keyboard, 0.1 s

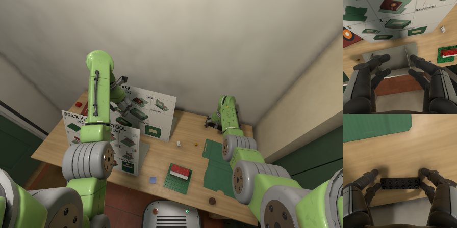R 287 848 485, 0 100 0, -89 0 46, 91, tips 18 -54 146, 18 53 146, -18 54 147, -18 -54 147. L -237 558 416, 0 100 0, 87 0 -49, 41, tips 19 28 146, 18 -29 147, -18 -28 146, -18 28 146. Base. Head 0 55. Camera 864, 0 82 57, 100 0 0

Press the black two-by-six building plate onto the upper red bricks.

R> a1 s6 L> x1
